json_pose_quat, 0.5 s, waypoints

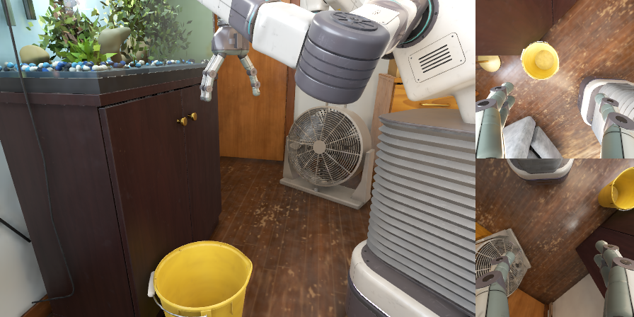R 573 71 816, 0 1 -100, 0 100 1, 126, tips 0 -72 146, 12 71 147, -12 71 147. L 365 540 768, 0 0 -100, 0 -100 0, 126, tips 0 72 146, 12 -71 147, -12 -71 147. Camera -270 887 852, 82 -47 -34, -50 -87 -1
{"right": {"position": [0.573, 0.071, 0.816], "rotation": [0.000, -0.001, -1.000, -0.003], "gripper": 0.126, "thumb": [0.000, -0.072, 0.146], "index": [0.012, 0.071, 0.147], "middle": [-0.012, 0.071, 0.147]}, "left": {"position": [0.365, 0.540, 0.768], "rotation": [0.002, 1.000, 0.001, 0.001], "gripper": 0.126, "thumb": [0.000, 0.072, 0.146], "index": [0.012, -0.071, 0.147], "middle": [-0.012, -0.071, 0.147]}}

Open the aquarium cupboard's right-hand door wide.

{"right": {"position": [0.581, 0.076, 0.805], "rotation": [0.000, -0.005, -0.998, -0.070], "gripper": 0.089, "thumb": [0.000, -0.057, 0.146], "index": [0.012, 0.048, 0.147], "middle": [-0.012, 0.048, 0.147]}, "left": {"position": [0.465, 0.512, 0.751], "rotation": [0.076, 0.993, 0.039, 0.082], "gripper": 0.090, "thumb": [0.000, 0.057, 0.146], "index": [0.012, -0.049, 0.147], "middle": [-0.012, -0.049, 0.147]}}
